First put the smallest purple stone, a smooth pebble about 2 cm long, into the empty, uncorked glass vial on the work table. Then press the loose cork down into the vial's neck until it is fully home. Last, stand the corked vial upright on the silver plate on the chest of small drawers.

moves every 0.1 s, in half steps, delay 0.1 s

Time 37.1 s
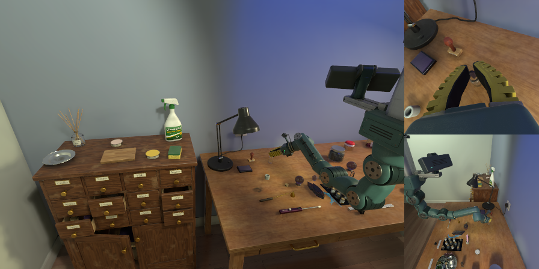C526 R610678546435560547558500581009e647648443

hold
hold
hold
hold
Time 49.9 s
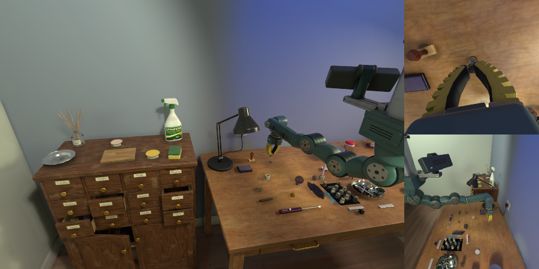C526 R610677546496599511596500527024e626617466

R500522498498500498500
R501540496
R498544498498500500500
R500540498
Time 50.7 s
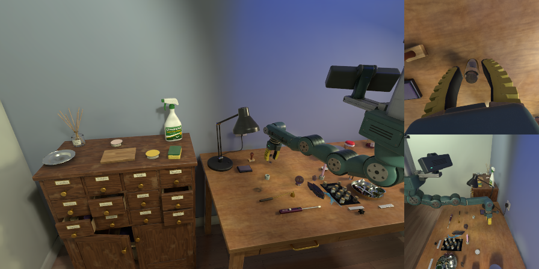C526 R610687545497599510596500527041e625619467

R500500500500500500472
hold
hold
hold
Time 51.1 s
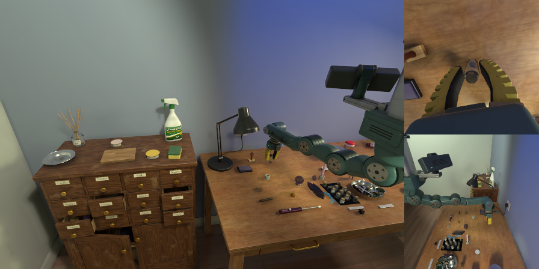C526 R610687545497599510596500527027e625619467

hold
hold
hold
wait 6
R500478498
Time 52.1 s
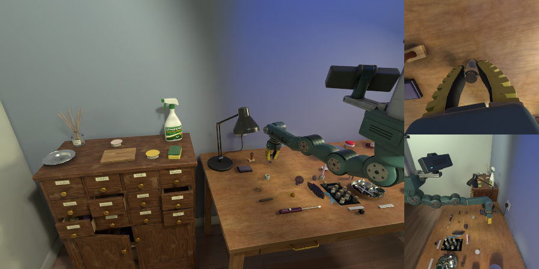C526 R610687545497599510596500527021e625619467

R500452498
R500424500504500501500
R500408498508500501500
R501400494512500502500
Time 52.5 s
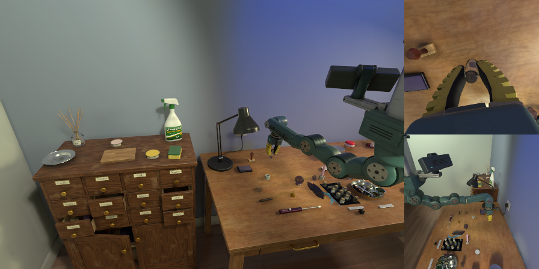C526 R610672545496599514596500527021e626618464

R501400494511500504500
R501398494513500504500
R501396496513500504500
R501398494513498504500
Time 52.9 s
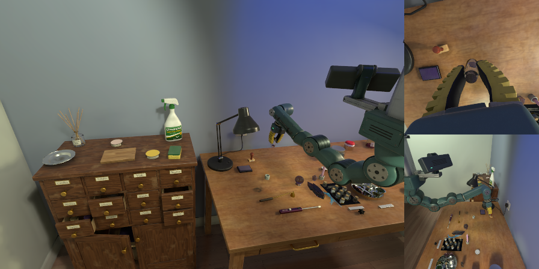C526 R611649544493597524596500527021e627615459

R501396494513498504500
R501398492514500502500
R501398492514500502500
R501398492513500504500
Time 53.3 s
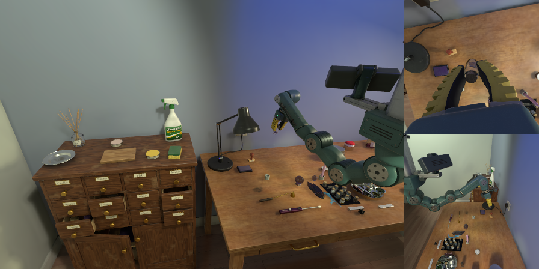C526 R611626542490593534596499528021e627609458

R501398492515500505500
R501398492515500505500
R501398492513500504500
R501398492513500504500
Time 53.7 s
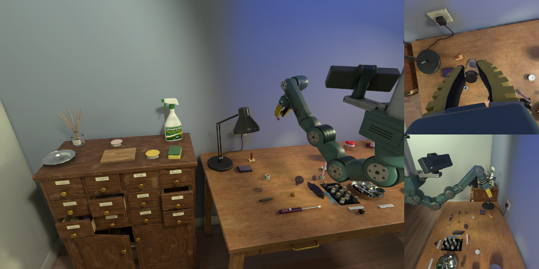C526 R611603540487589545596500528021e627599457

R499400492513500504500e482478529
R500400490510500502500
R502400490
R502402488
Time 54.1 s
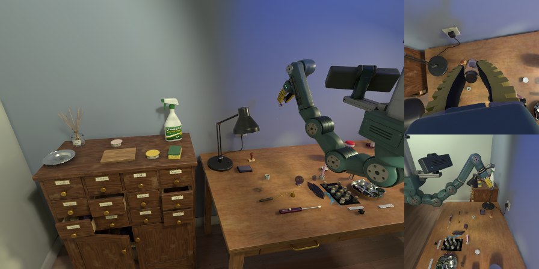C526 R612581538486585551596499528021e625588460

R501412492
R501430492
R501452494
R500478498e500484500
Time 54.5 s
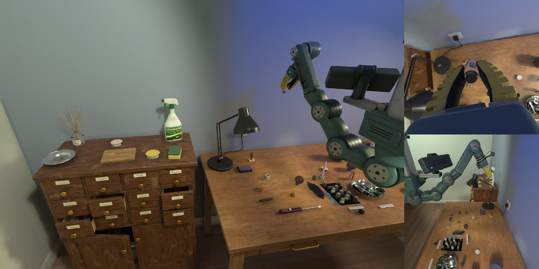C526 R612566536486585550596499528021e626571457

hold
hold
R500500500
hold
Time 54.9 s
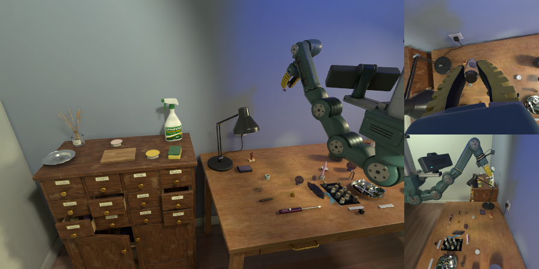C526 R612565536486585551596499528021e626571458

hold
B500502500
B500506500
B500510500
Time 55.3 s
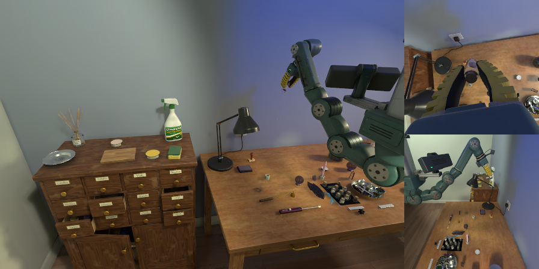C526 R611565536486585551596499528021e626571457

B500515500
B500519500
B500523500
B500527500
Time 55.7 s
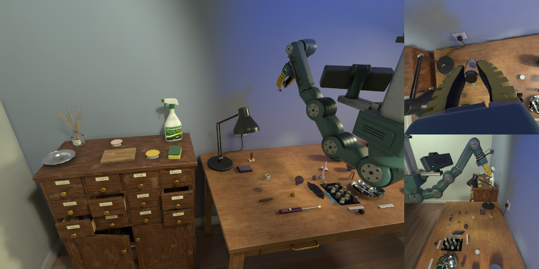C526 R603565535486585551596499528021e617571456

B500531500
B500534500
B500538500
B500542500
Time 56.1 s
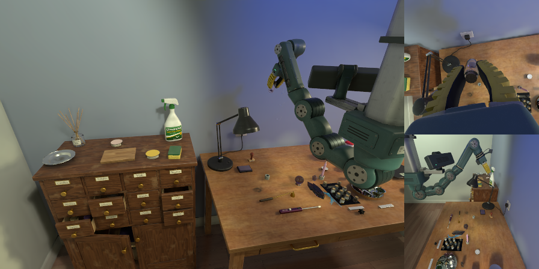C526 R590565533486585551596499528021e606571454

B500545500
B500548500
B500552500
B500555500
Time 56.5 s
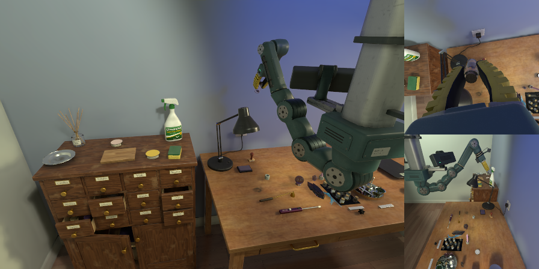C526 R570565529486585551596499528021e587571451

B500557500
B500560500
B500562500
B500565500
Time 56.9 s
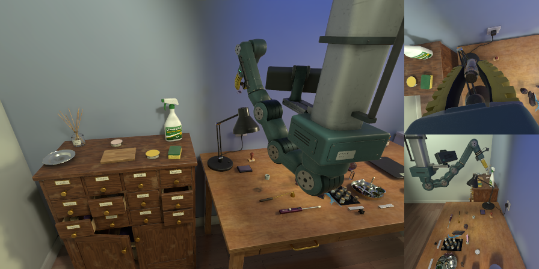C526 R544565525486585551596499528021e562571447

B499567500
B499568500
B500569499
B501571499
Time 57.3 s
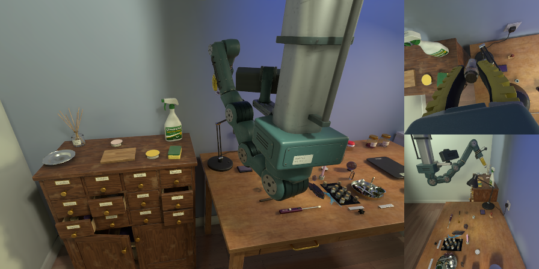C526 R515565520486585551596499528021e533571442

B500573500
B499573500
B500573500
B500574500
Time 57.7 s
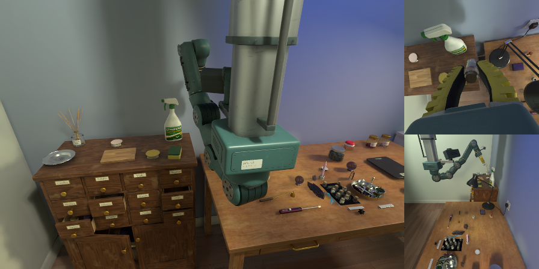C526 R483565514486585551596499528021e501571436

B500574500
B500574500
B499574500
B500573500
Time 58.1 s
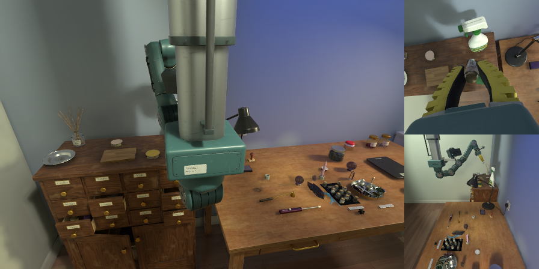C526 R450565509486585551596499528021e469571431

B500572500
B499571500
B500570500
B500568500
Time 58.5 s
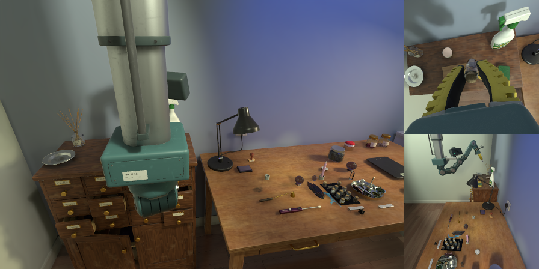C526 R419565503486585551596499528021e437571425

B500566500
B500564500
B500562500
B500560500
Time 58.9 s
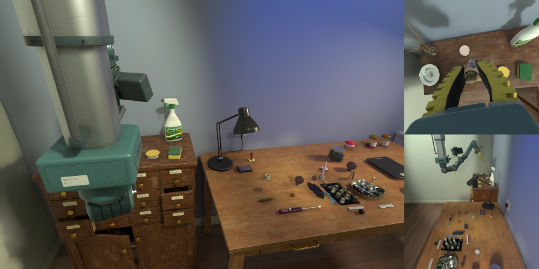C526 R387565498486585551596499528021e401571420

B499557500
B500554500
B500552500
B500549500
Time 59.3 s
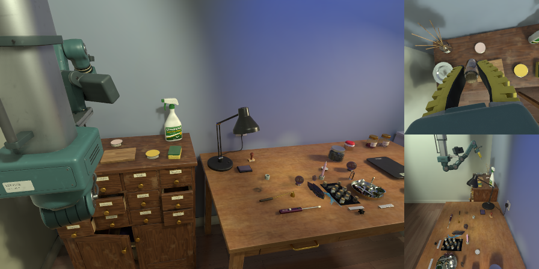C526 R362565495486585551596499528021e376571415

B500545500
B499541500
B500538500
B501534500
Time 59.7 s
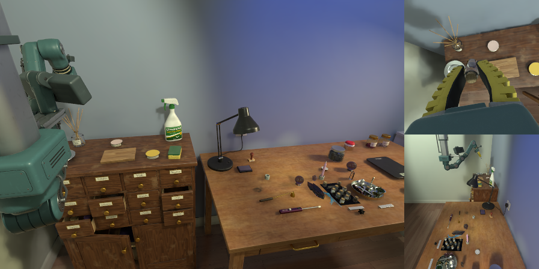C526 R346565491486585551596499528021e362571413

B500530499
B499526499
B500523500
B500519501
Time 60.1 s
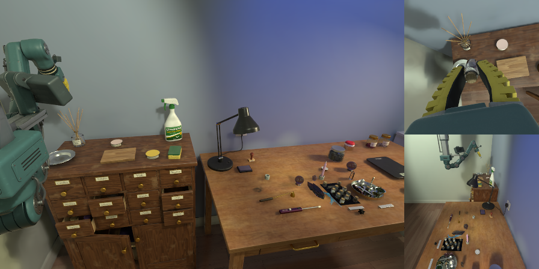C526 R332565489486585551596499528021e346571410

B500514500
B500510500
B500506500
hold
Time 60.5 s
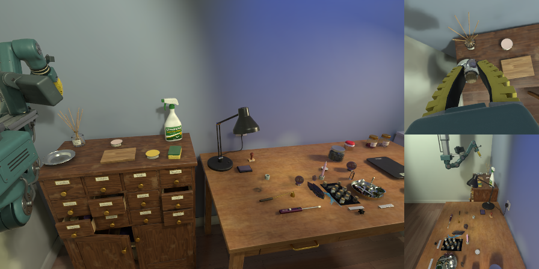C526 R327565488486585551596500528021e341571410

hold
hold
hold
R492520501
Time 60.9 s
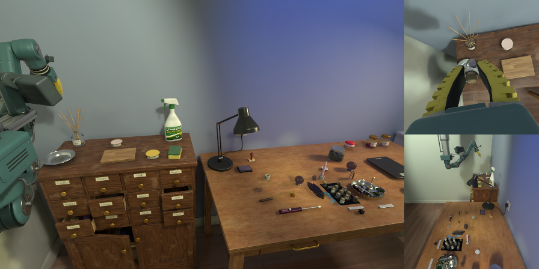C526 R327565488486585551596499528021e341571410

R482544499500498500500
R474566499494496499500
R470580499488496498500
R468590498482496497500
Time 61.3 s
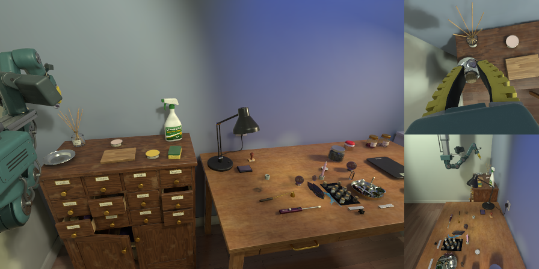C526 R323576488485586548596500530021e339580411

R468594496479496494500
R470594497477496492500e496502487
R470594497475494491500
R474594495477494492500
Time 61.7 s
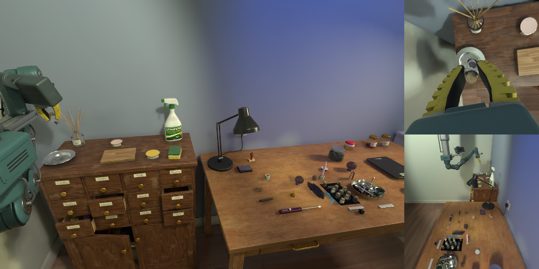C526 R315599488489595530594500533021e336587410

R476594496477496492500
R480598496477498492500
R482594497479496492500
R486592498485496495500
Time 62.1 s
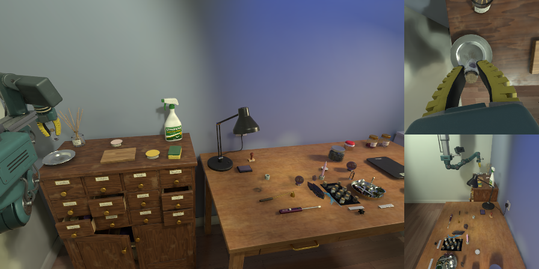C526 R311618487494599515594500535021e334590412

R490582498492498497500
R494564499
R496542499
R498520500
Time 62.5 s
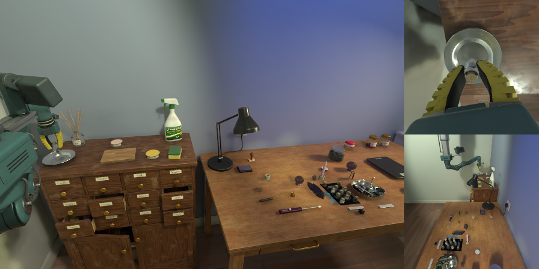C526 R309635487496599510593500537021e332600413

hold
hold
hold
R502500500
R502504500
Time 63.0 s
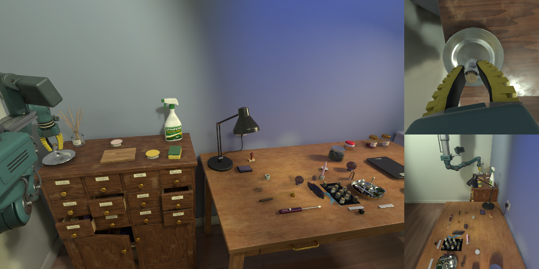C526 R309636486496599510593500537021e332601413

R500508500
R500510500
R500512500
R500512500
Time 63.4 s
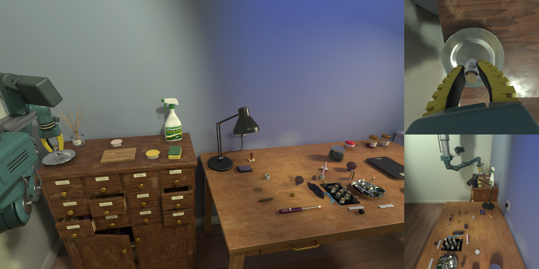C526 R309638486496599510593500537021e333602412

R500510500
R500510502
R500512500
R500512500
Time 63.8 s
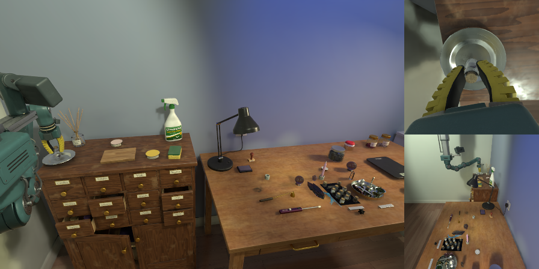C526 R309640487496599510593500537021e333603412

R500510500
R500508500
R500510500
R500512500
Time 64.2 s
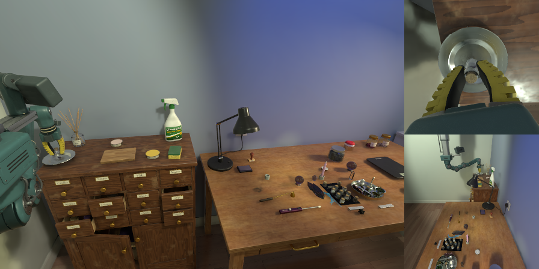C526 R309643487496599510593500537021e333606412

R500512500
R500514500
R500500500
R500500498
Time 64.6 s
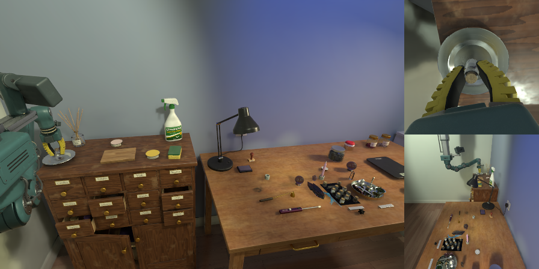C526 R309643487496599510593500537021e333606412

hold
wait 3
R500500500500500500528
hold
hold
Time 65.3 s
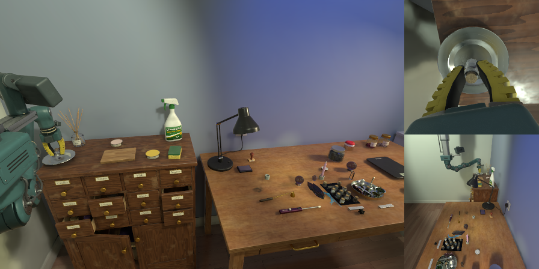C526 R309643487496599510593500537027e333606412

R500500500
hold
hold
hold
R500482498
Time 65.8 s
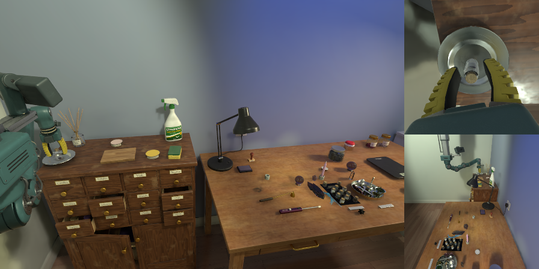C526 R309643487496599510593500537047e333606412

R503458496
R503432492
R502418486
R501424484
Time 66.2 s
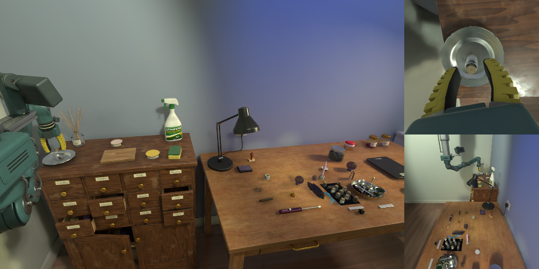C526 R309635486496599510593500537047e333601412

R500444488
R501470492
hold
hold
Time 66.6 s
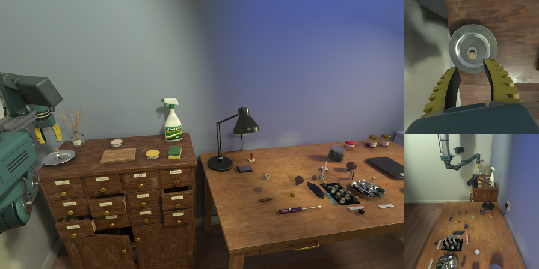C526 R310622483496599510593500537047e332594411

R500500500
hold
hold
hold
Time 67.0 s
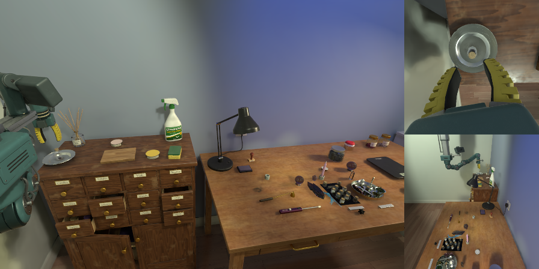C526 R310622483496599510593500537047e332594411

hold
hold
hold
hold
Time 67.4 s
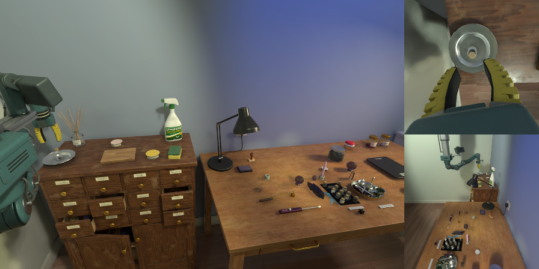C526 R310622483496599510593500537047e332594411

done
